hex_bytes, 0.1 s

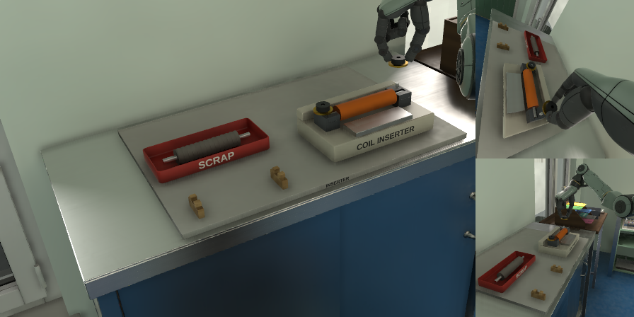R 297 481 1152, 0 100 0, -96 0 27, 12, tips 19 35 148, 20 78 150, 9 54 75, -14 52 68. Camera 644, -5 52 85, 100 9 0

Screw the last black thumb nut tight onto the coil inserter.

80380087D800800800FFF800800800800800800800800800800800800
